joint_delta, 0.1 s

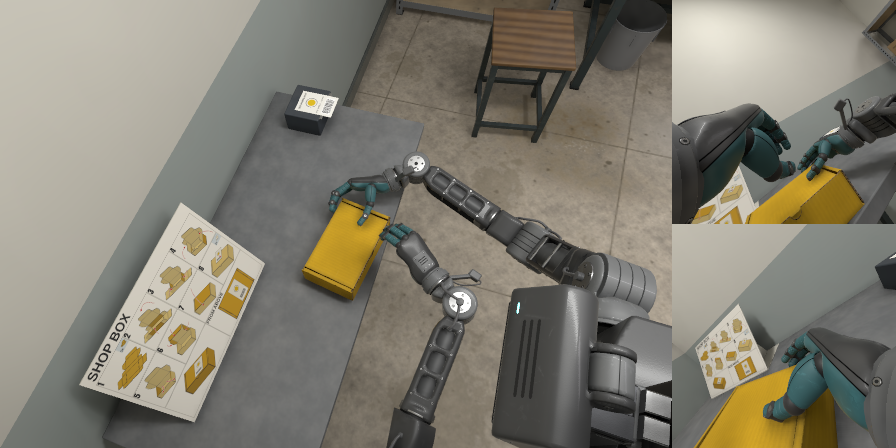R joints 11 31 15 74 102 -63 -2, 588 -391 876, 19 94 -28, 98 -18 6, 69, tips 18 3 124, 21 87 125, 4 87 125, -12 87 121. L joints 50 -11 -89 88 -35 -65 82, 438 -327 959, 67 -42 -62, -52 33 -79, 20, tips 15 -29 124, 21 -64 125, 4 -64 125, -13 -65 121. Torso joints 299. Base. Camera 338 132 1973, 22 -40 -89, -94 -34 -8

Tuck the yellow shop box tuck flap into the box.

R500508503510498498511499t487502499i500500500m500500500r500500500 L500499500500500500500501t500500500i500500500m500500500r500500500 B500500500
